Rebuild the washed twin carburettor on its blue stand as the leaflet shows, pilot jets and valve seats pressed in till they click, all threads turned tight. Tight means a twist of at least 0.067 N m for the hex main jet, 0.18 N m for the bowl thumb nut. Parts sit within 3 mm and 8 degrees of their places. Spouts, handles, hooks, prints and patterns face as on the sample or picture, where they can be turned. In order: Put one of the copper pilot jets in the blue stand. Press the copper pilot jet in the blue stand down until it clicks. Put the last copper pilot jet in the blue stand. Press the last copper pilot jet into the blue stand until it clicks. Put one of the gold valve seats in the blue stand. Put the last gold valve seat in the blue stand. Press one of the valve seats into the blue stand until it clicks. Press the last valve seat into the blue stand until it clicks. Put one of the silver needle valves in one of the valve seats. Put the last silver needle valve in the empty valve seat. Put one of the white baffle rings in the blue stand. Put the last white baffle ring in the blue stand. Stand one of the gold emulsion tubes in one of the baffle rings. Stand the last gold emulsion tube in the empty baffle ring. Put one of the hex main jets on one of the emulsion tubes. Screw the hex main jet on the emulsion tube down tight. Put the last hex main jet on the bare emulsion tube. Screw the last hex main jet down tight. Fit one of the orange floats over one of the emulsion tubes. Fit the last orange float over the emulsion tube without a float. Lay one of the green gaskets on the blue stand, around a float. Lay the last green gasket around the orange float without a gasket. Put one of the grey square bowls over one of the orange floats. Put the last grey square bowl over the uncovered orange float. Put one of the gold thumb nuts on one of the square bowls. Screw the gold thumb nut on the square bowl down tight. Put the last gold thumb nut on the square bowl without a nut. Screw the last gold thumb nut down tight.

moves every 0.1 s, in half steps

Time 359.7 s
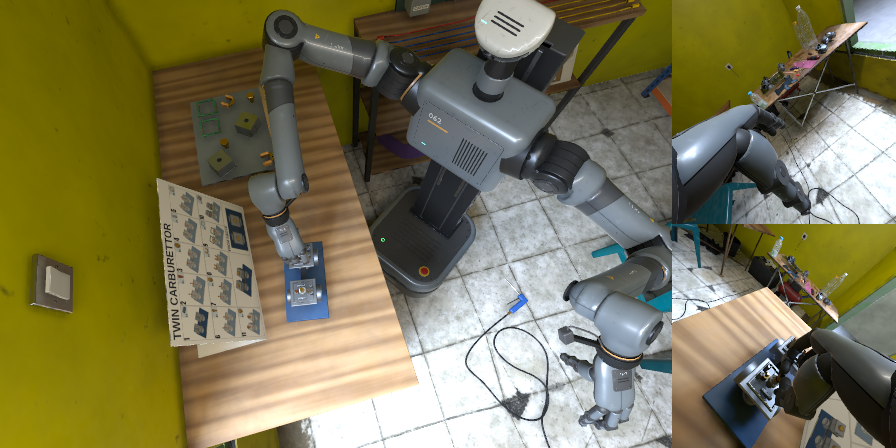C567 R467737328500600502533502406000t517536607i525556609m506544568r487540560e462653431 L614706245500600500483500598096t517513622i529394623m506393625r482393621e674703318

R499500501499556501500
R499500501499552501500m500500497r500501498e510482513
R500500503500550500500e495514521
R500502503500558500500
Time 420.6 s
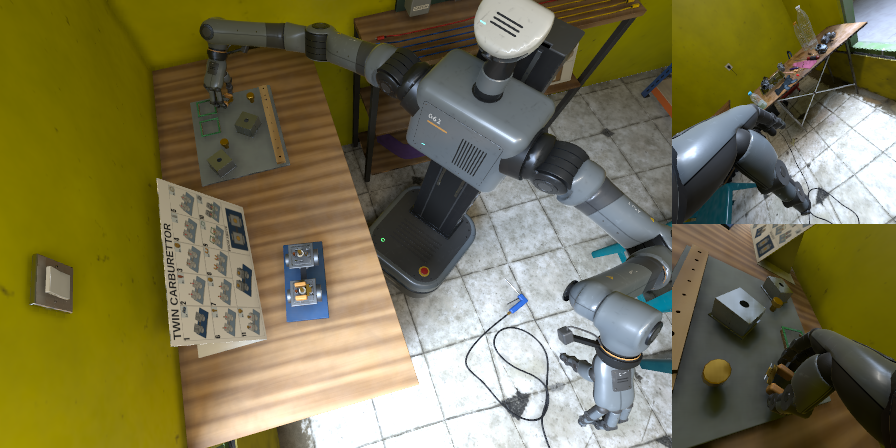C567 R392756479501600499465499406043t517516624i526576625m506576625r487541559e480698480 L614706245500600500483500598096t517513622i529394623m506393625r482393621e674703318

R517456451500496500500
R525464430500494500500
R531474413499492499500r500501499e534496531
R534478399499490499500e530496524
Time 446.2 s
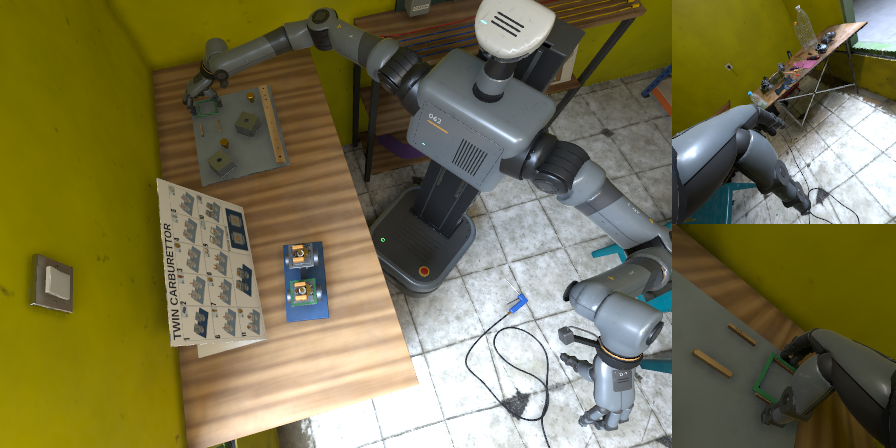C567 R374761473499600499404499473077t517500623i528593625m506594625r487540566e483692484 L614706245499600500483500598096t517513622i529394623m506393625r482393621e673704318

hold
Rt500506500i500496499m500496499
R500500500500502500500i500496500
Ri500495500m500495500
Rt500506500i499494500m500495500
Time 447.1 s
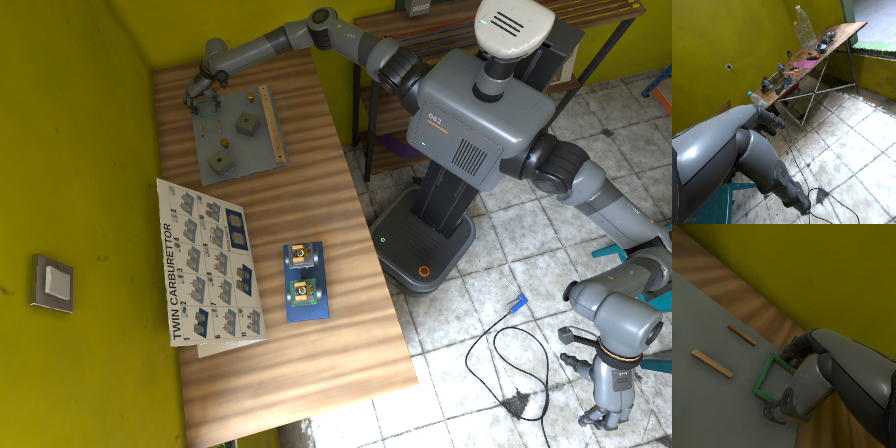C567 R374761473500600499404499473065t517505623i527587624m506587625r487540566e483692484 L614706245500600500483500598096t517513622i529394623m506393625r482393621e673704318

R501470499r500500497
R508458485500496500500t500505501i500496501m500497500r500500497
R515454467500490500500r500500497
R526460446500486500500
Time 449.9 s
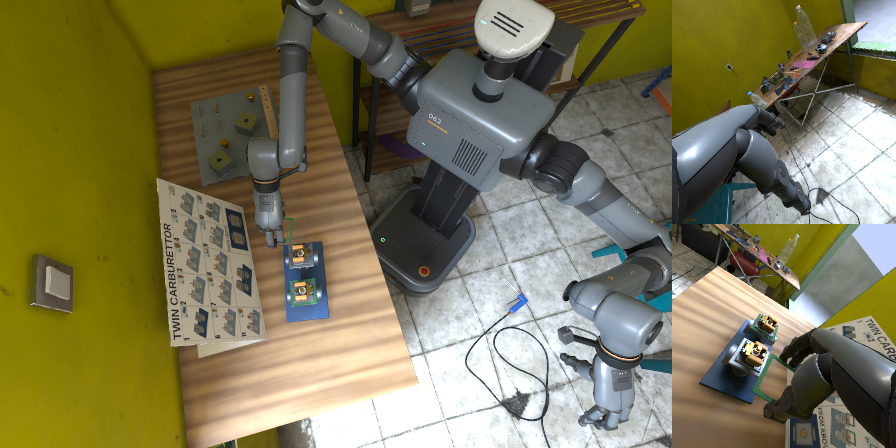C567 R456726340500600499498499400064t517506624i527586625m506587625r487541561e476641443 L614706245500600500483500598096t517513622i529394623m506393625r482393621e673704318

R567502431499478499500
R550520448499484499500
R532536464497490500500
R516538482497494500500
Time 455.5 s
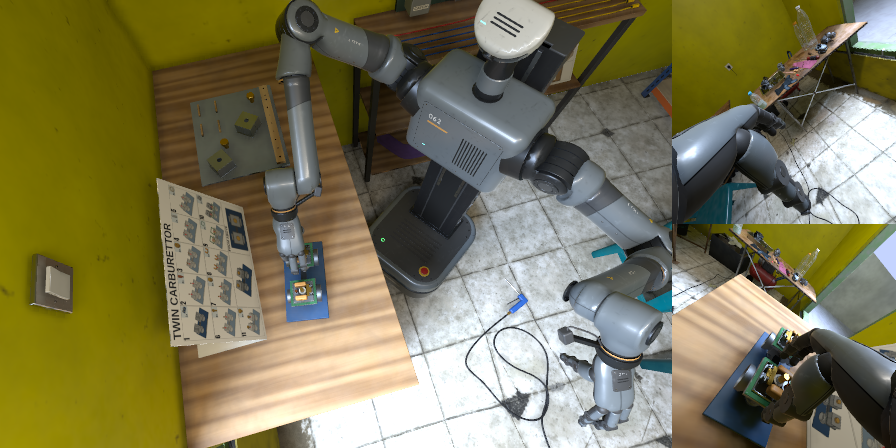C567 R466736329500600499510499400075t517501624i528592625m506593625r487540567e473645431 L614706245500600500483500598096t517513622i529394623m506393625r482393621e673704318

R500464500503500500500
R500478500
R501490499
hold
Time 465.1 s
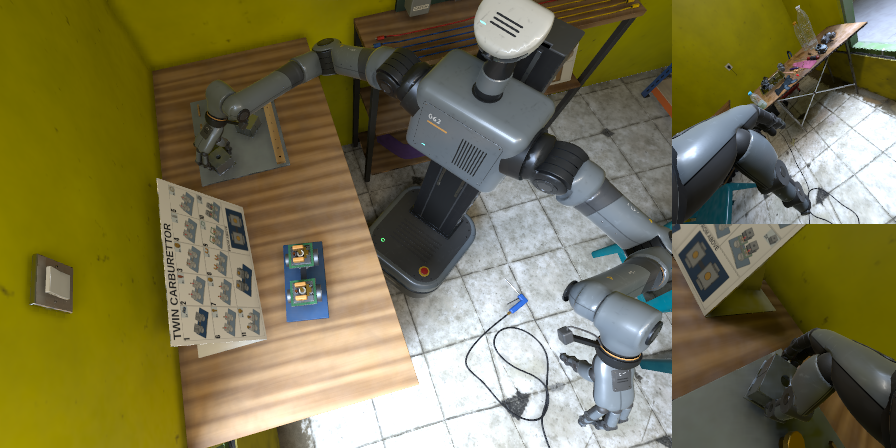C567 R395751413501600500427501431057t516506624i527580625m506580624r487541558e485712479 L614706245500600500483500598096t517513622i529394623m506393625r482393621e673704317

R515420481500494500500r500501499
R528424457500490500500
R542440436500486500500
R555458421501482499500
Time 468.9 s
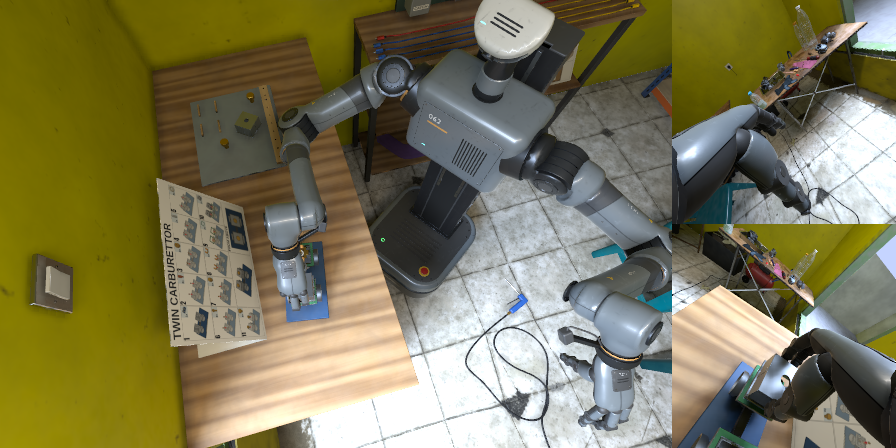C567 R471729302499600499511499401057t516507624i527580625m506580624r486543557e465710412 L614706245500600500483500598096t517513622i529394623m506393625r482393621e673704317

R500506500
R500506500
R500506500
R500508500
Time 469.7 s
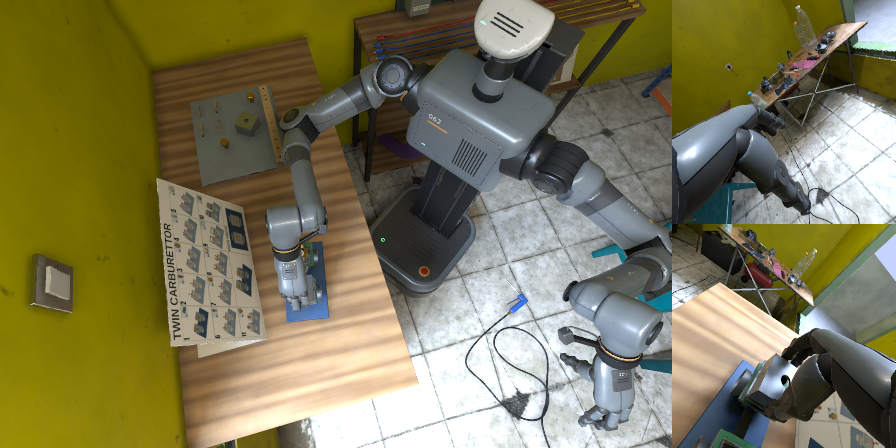C567 R471733302499600498511498401057t516507624i527580625m506580624r486543557e466711412 L614706245500600500483500598096t517513622i529394623m506393625r482393621e673704317

R500510500
R500510500
R500508500
R501504501
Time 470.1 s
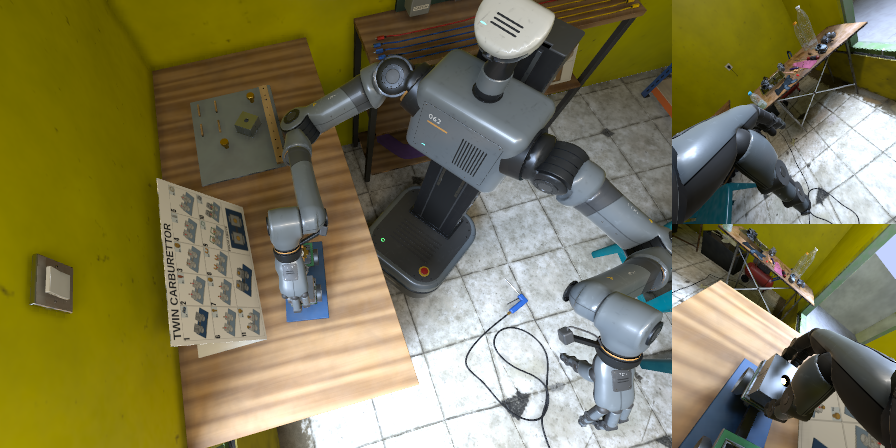C567 R471735302499600498511499401057t516507624i527580625m506580624r486543557e466712413 L614706245500600500483500598096t517513622i529394623m506393625r482393621e673704317

hold
R499500501
hold
hold
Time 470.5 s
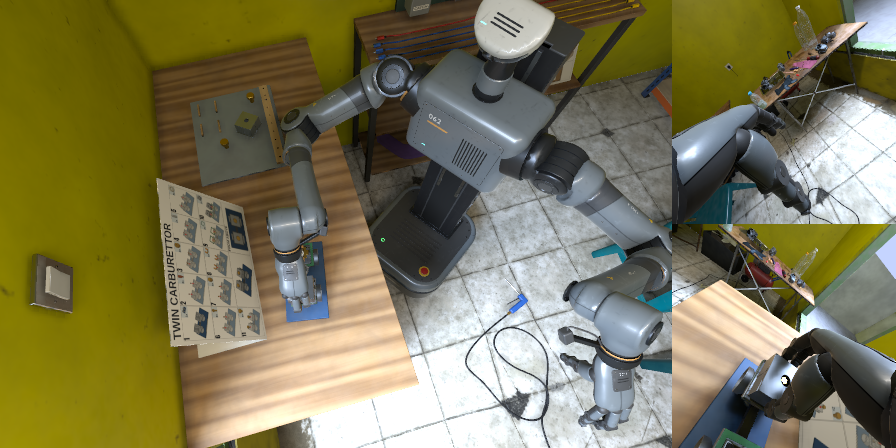C567 R471735302499600498511498401057t516507624i527580625m506580624r486543557e466712413 L614706245500600500483500598096t517513622i529394623m506393625r482393621e673704317

R500498500
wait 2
Rt501510500i500495500m500496500
Rt499500500i500499500m500499500
Rt500499500i500501500m500501500
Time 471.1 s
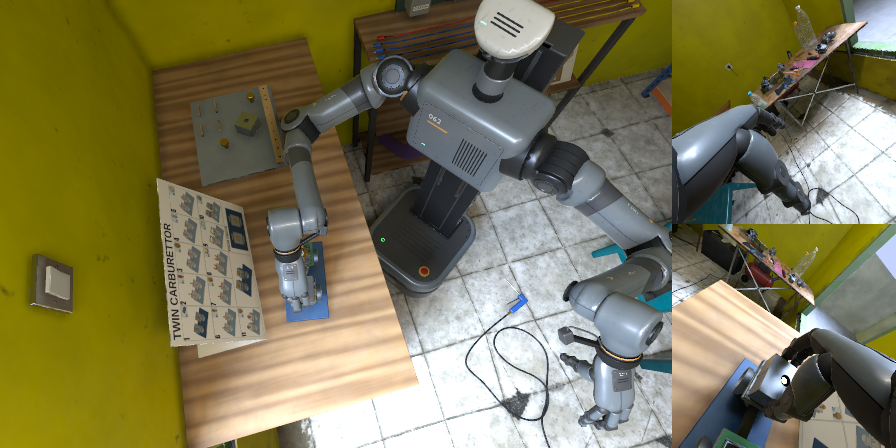C567 R471735302499600498511498401058t516506624i527580625m506581625r486543557e466712413 L614706245500600500483500598096t517513622i529394623m506393625r482393621e673704317

Rt500499500i500502500m500501500
Rt500499500i500502500m500502500
Rt500498500i500503500m500503500
Rt500495500i501508500m500509500r500498504
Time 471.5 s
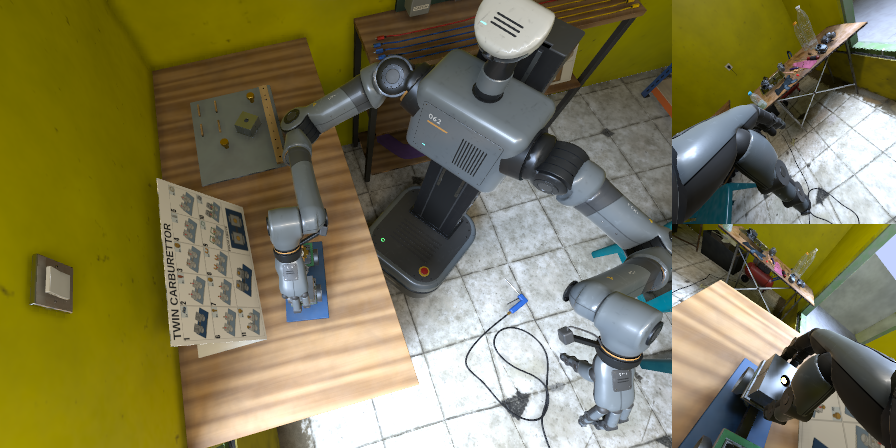C567 R471735302499600498511498401062t516504624i527582625m506583625r486543557e466712413 L614706245500600500483500598096t517513622i529394623m506393625r482393621e673704317

Rt501497500m500508500r500497506
Rt501500500m500505500r500498507
Rr500499505
Rt500502500r500500504
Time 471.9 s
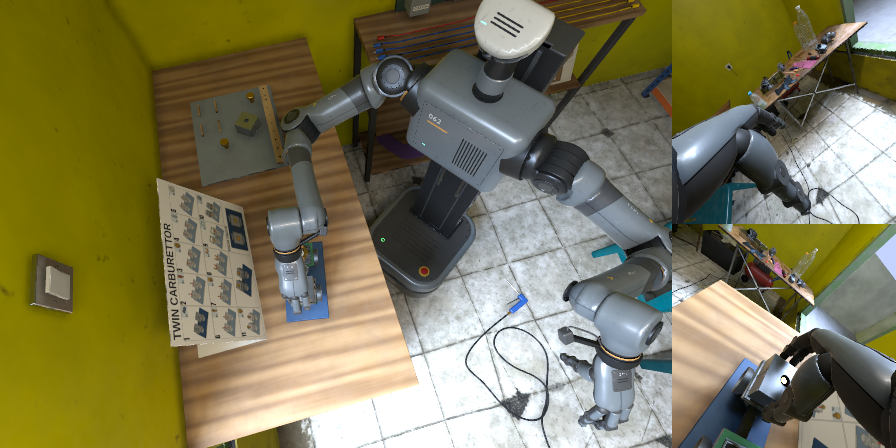C567 R471735302499600498511498401072t517502624i527590625m506590625r487540564e466712413 L614706245500600500483500598096t517513622i529394623m506393625r482393621e673704317

hold
R500492500
R500476500r500500501
R495462510
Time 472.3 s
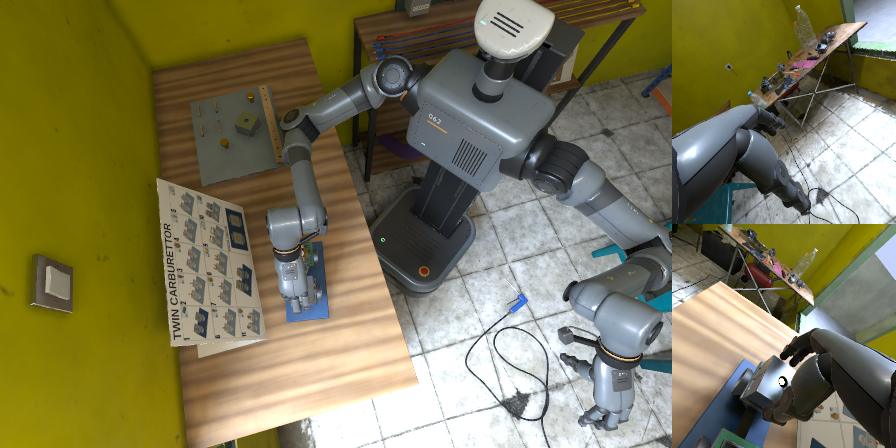C567 R471733302499600498511498401071t517503624i527590625m506590625r487540566e466711412 L614706245500600500483500598096t517513622i529394623m506393625r482393621e673704317

R488456525500502500500
R476462547500504500500
R464480570501506499500
R453494588501508499500e489490585
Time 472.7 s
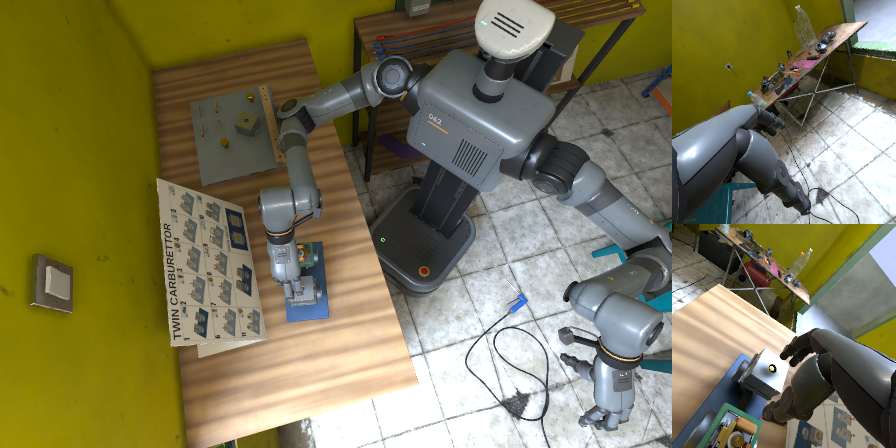C567 R466725311499600498508498400071t517503624i528590625m506591625r487540567e463709421 L614706245499600500483500598096t517513622i529394623m506393625r482393621e673704318

R446504600501510499500
R443510606501510499500
R443512609500510500500
R441514610500510500500
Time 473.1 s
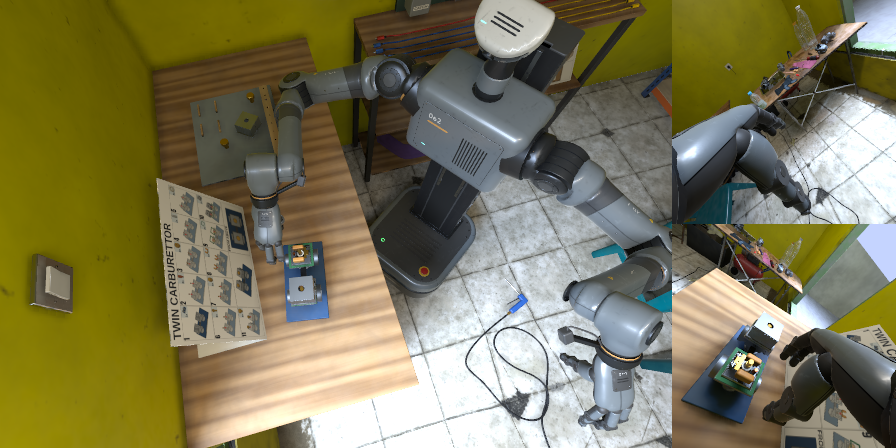C567 R453727334499600498500498400071t517503624i528590625m506590625r487540567e464707444 L614706245499600500483500598096t517513622i529394623m506393625r482393621e673704318

R441514610501510499500
R440514611501510499500
R440514611503510500500e536486582
R441516613503510500500
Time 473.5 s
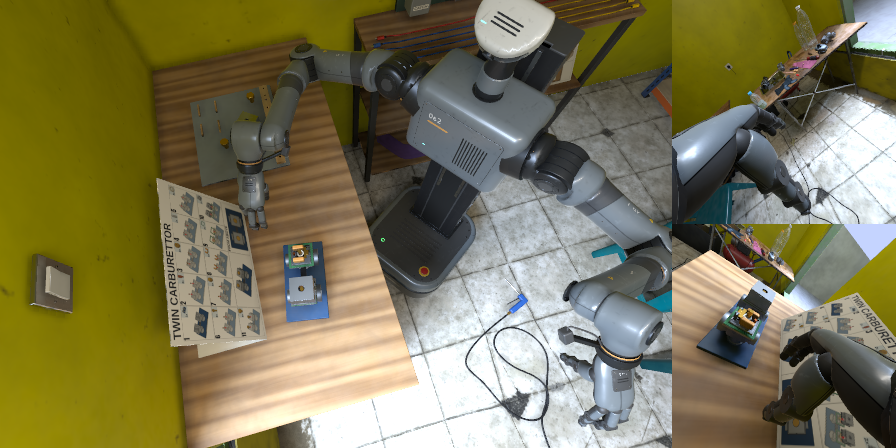C567 R440730359499600498492498400071t517503624i528590625m506591625r487540567e471703466 L614706245499600500483500598096t517513622i529394623m506393625r482393621e673704318

R443516611501510499500
R446516614501510499500
R450516616501510499500
R455516619501510499500
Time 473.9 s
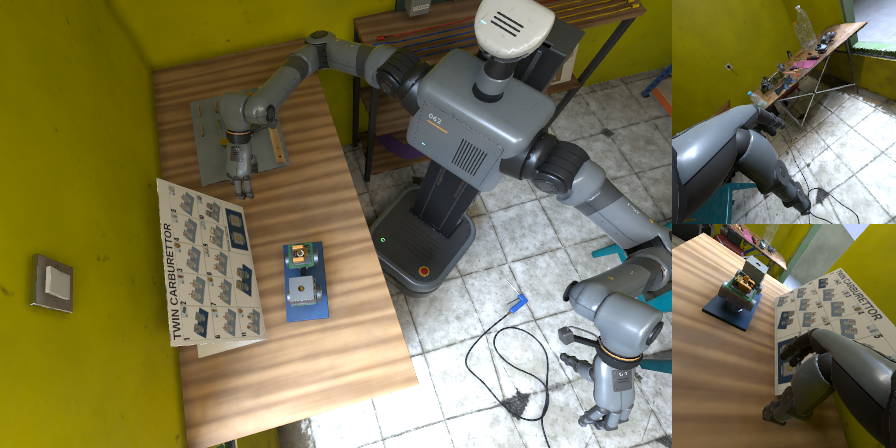C567 R428734384500600498484498401071t517503624i528590625m506591625r487540567e481705479 L614706245499600500483500598096t517513622i529394623m506393625r482393621e673704318

R459516623501510499500
R465518623503510500500
R469518625501512499500
R473518627501512499500
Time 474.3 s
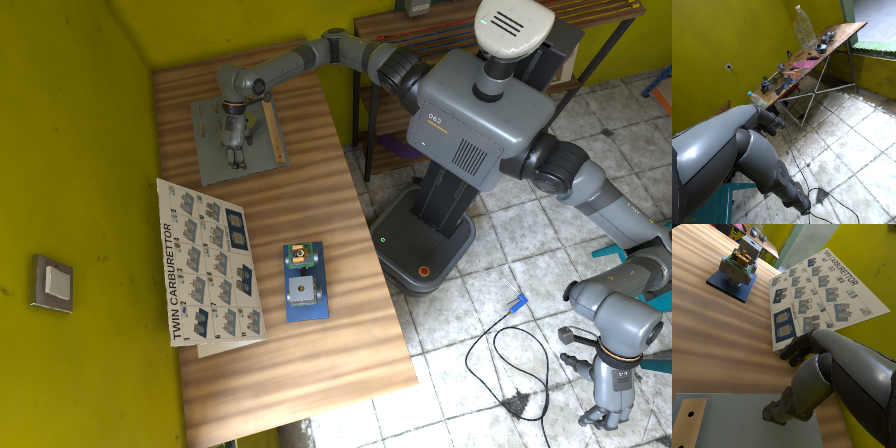C567 R421737411500600499476498403071t517503624i528590625m506591625r487540567e493709487 L614706245499600500483500598096t517513622i529394623m506393625r482393621e673704318

R476518627501510499500
R479518621501510499500
R481520614503510497500
R483522604503508497500
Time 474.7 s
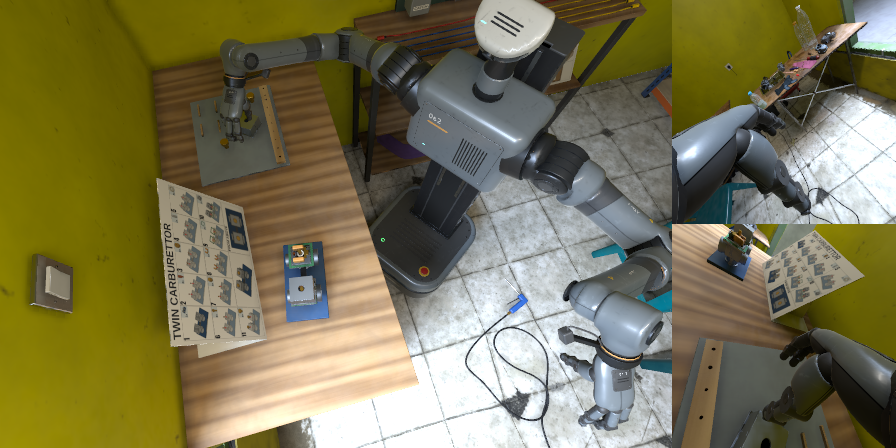C567 R416740438500600499469499405071t517503624i528590625m506590625r487540567e501712491 L614706245499600500483500598096t517513622i529394623m506393625r482393621e673704318

R483524590501508499500
R488530566
R495534535e510502505
R498528513501502501500
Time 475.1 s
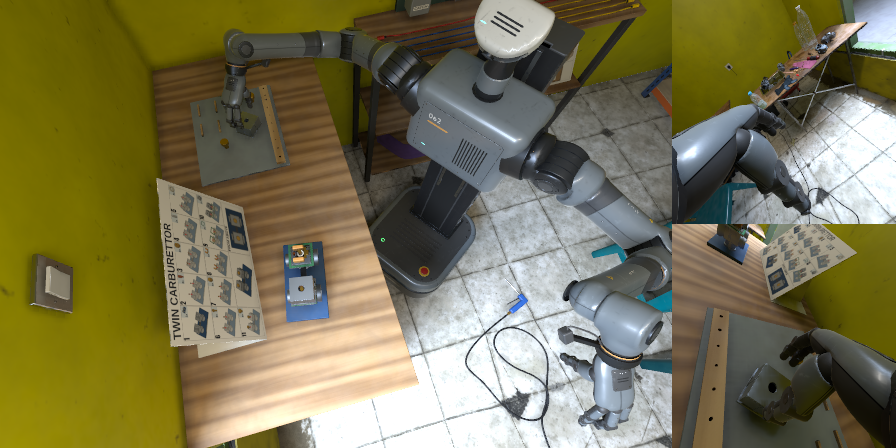C567 R414747453501600499466500406071t517503624i528590625m506591625r487540567e504713492 L614706246500600500483500598096t517513622i529394623m506393625r482393621e673704318

hold
hold
hold
hold
hold
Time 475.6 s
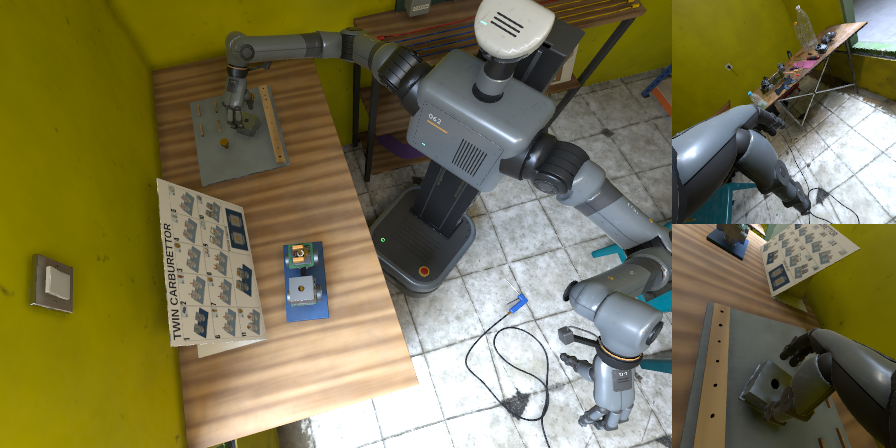C567 R414748453500600500465500406071t517503624i528590625m506591625r487540567e504713492 L614706245500600500483500598096t517513622i529394623m506393625r482393621e673704317

R500510500500502500500t500499500i500501500m500501500
R500520500
R500524500499502499500i500501500
R500526500
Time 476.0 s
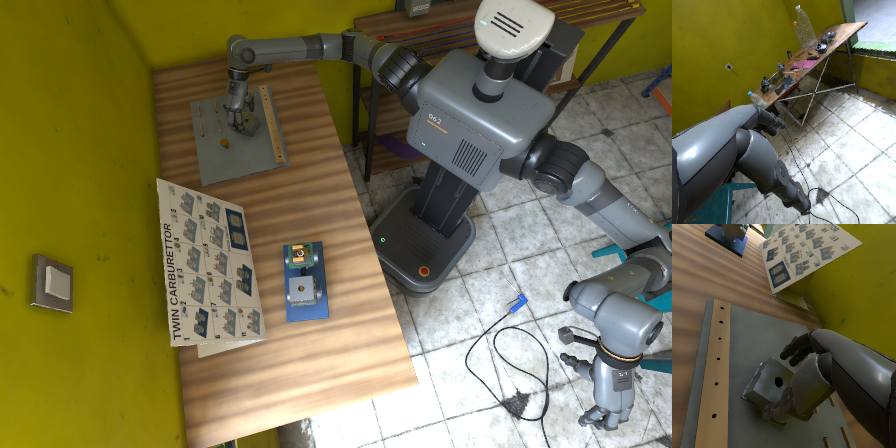C567 R414752453501600499464500407072t517502624i528591625m506591625r487540567e505714492 L614706245500600500483500598096t517513622i529394623m506393625r482393621e673704317

R500522500
R500516500
R501510499
hold
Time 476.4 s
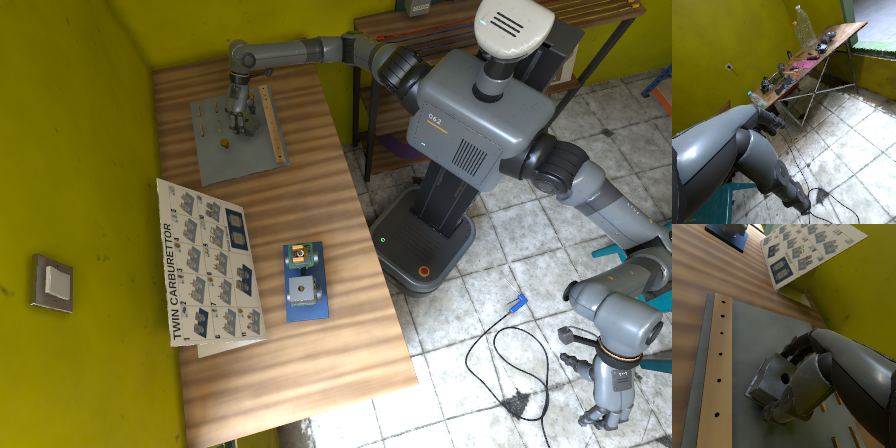C567 R414756453501600499463499407072t517502624i528591625m506591625r487540567e505716491 L614706245500600500483500598096t517513622i529394623m506393625r482393621e673704317

R500500500
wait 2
Rt500502500i500498500m500497500
Rt500505500i500496500m500495500
Rm500495500
Rt500505500i500496500m500495500
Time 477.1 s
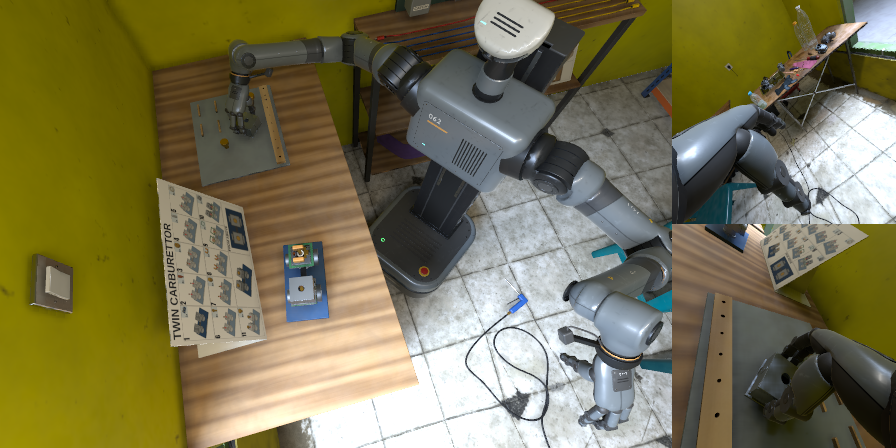C567 R414756453501600499463500407065t517506624i527588625m506587625r487540567e505716491 L614706245500600500483500598096t517513622i529394623m506393625r482393621e673704317

Rt500504500i500496500m500495500
Rt500504500i500496500m500495500
Rt500499500i500496500m500499500
Ri500500499
Rt500507500i500498500m500497499r500500499
Rt501516499i500495500m500493499r500500497
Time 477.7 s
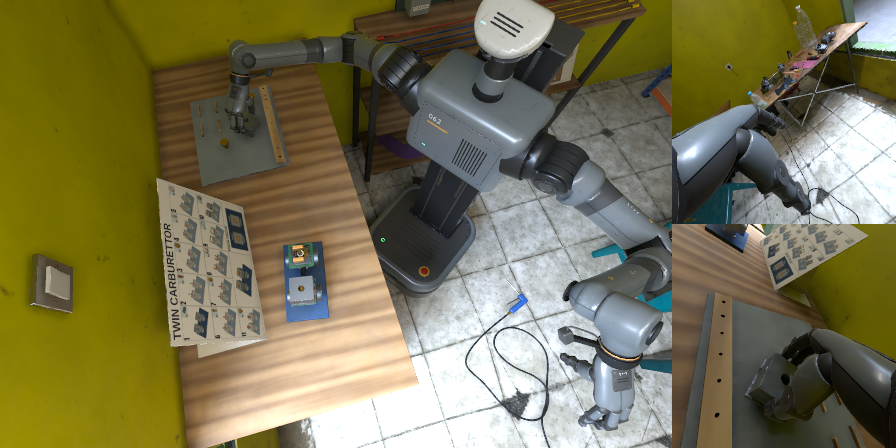C567 R414756453501600499463500407059t517508624i527584625m506583625r487540566e505716491 L614706245500600500483500598096t517513622i529394623m506393625r482393621e673704317

Rt501521498i499491500m500491498
Rt501519498r500500497
Rt501519498i499489499m500489498r500500497
Rr500500497
Rr500500497
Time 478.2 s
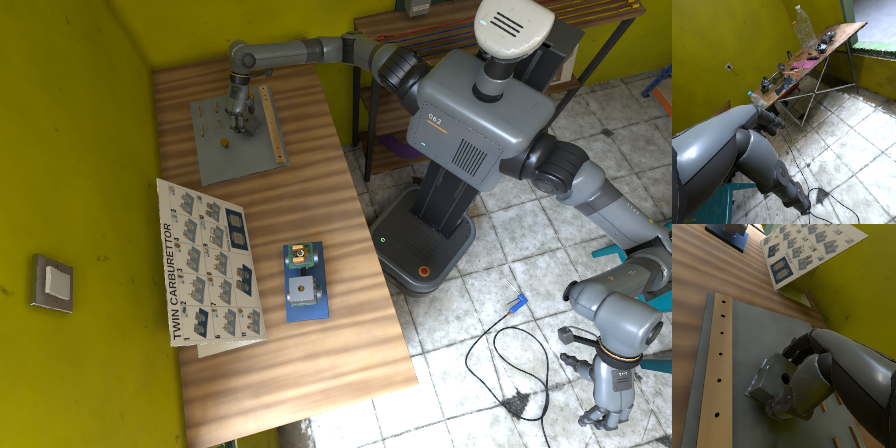C567 R414756453501600499463499407057t517510624i527583625m506583625r487540562e505716491 L614706245500600500483500598096t517513622i529394623m506393625r482393621e673704317

R500496500
R500482500i499490499r500501497
R500466497
R502448490
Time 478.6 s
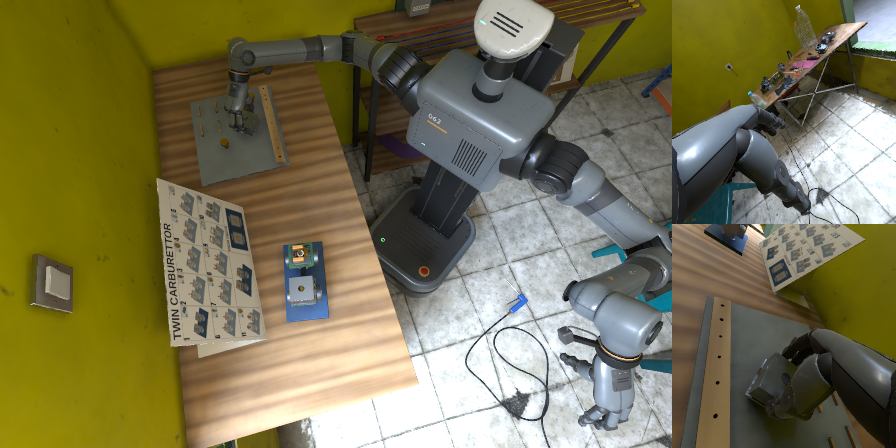C567 R414752453501600499463499407057t517509624i527583625m506583625r487541558e505715492 L614706245500600500483500598096t517513622i529394623m506393625r482393621e673704317

R502438479500498500500r500501498
R504442452500494500500
R509452425500492500500
R510464406500490500500
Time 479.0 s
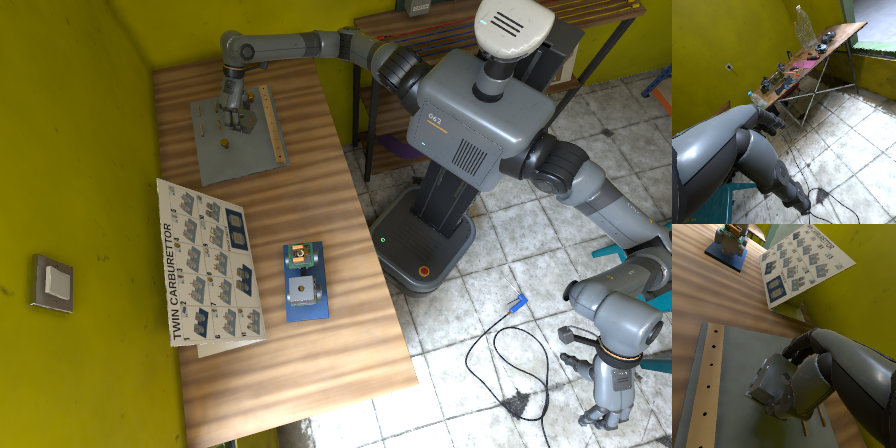C567 R414741445501600499466500406057t517509624i527583625m506583625r487542556e501712491 L614706246500600500483500598096t517513622i529394623m506393625r482393621e673704317

R512472393500490500500e465482486
R513476383500488500500
R515480379499488499500
R515482376499488499500
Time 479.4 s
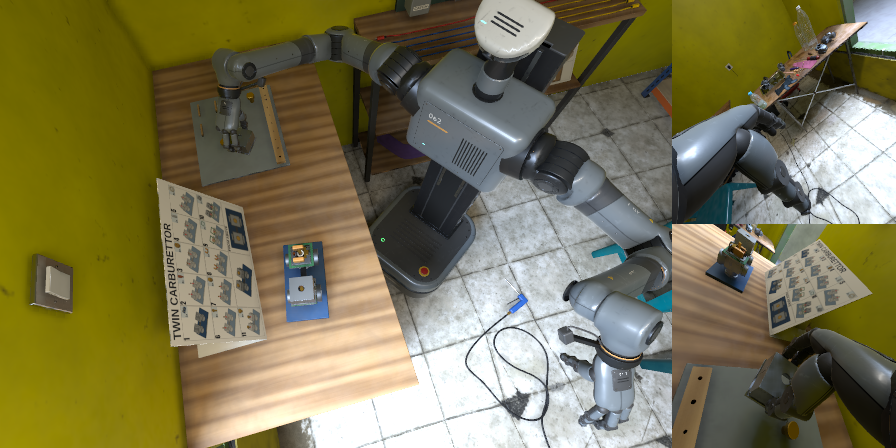C567 R417735418501600500475500403057t517509624i527583625m506583625r486542556e492708487 L614706245500600500483500598096t517513622i529394623m506393625r482393621e673704318

R515484376499488501500
R516482377499488501500
R518482379499488501500
R524482379499488501500
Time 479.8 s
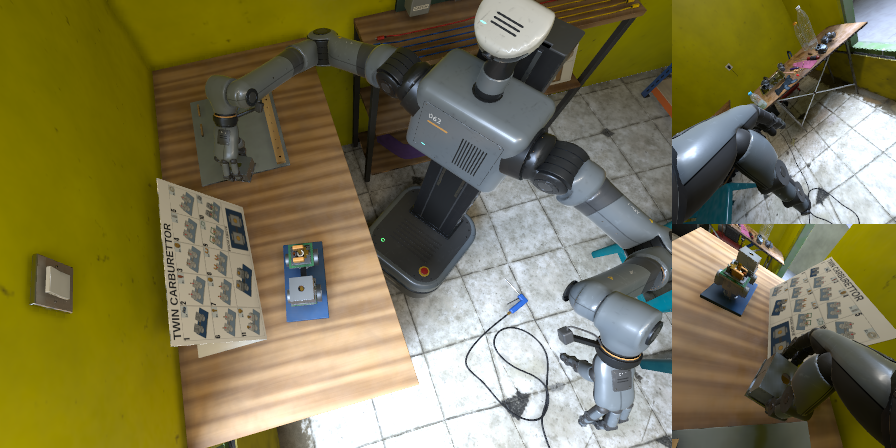C567 R421731390501600500485500401057t517509624i527582625m506583625r486542556e480702478 L614706245500600500483500598096t517513622i529394623m506393625r482393621e673704318

R533482381497488500500
R545480384497488500500
R556482390499488501500
R571482395499486501500
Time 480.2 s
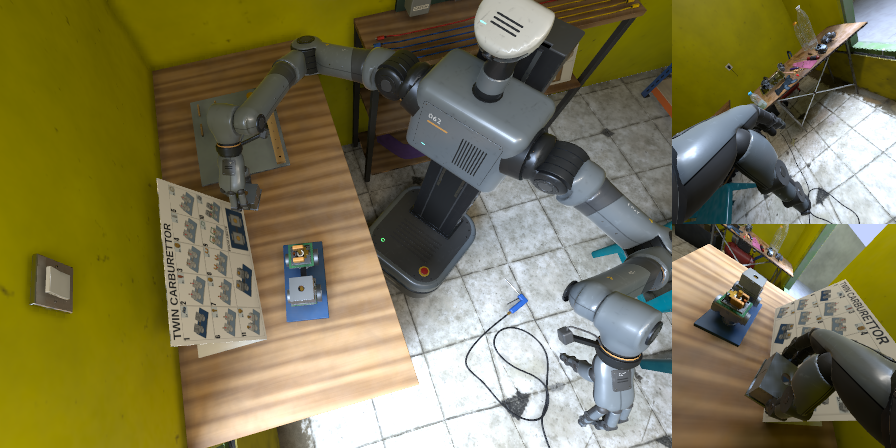C567 R431727365501600501494501400057t517509624i527582625m506583625r486542556e470699465 L614706245500600500483500598096t517513622i529394623m506393625r482393621e673704318

R581482402497488500500
R588482409497488500500
R589484416497488500500
R587486421499488499500
